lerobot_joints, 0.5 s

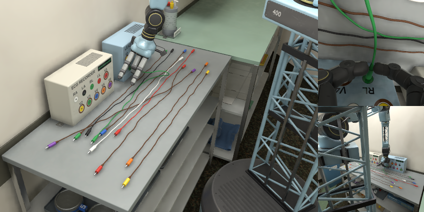R joints 59 64 4 106 -32 -5 -67, 465 -528 45, 24 -15 -96, 73 67 8, 7, tips 0 -16 158, 30 123 159, 0 14 160, -30 125 157. Torso joints 756. Base. Camera 1052 678 790, -42 -70 -57, -87 49 4
{"j1.pos": 58.8, "j2.pos": 64.1, "j3.pos": 4.4, "j4.pos": 105.8, "j5.pos": -31.9, "j6.pos": -5.5, "j7.pos": -67.1, "grip.pos": 4, "thumb_x.pos": 0.0, "thumb_y.pos": -16.0, "thumb_z.pos": 157.9, "index_x.pos": 30.3, "index_y.pos": 122.9, "index_z.pos": 158.7, "middle_x.pos": 0.0, "middle_y.pos": 13.8, "middle_z.pos": 160.1, "ring_x.pos": -30.3, "ring_y.pos": 125.2, "ring_z.pos": 156.6, "t1.pos": 756.5, "forward.pos": 0.0, "left.pos": 0.0, "turn_left.pos": 0.0}

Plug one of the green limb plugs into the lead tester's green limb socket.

{"j1.pos": 58.8, "j2.pos": 64.1, "j3.pos": 4.4, "j4.pos": 105.8, "j5.pos": -31.9, "j6.pos": -5.5, "j7.pos": -67.2, "grip.pos": 0, "thumb_x.pos": 0.0, "thumb_y.pos": 3.8, "thumb_z.pos": 143.7, "index_x.pos": 30.3, "index_y.pos": 113.8, "index_z.pos": 166.1, "middle_x.pos": 0.0, "middle_y.pos": -17.5, "middle_z.pos": 137.0, "ring_x.pos": -30.3, "ring_y.pos": 115.4, "ring_z.pos": 165.3, "t1.pos": 756.5, "forward.pos": 0.1, "left.pos": 0.0, "turn_left.pos": 0.0}
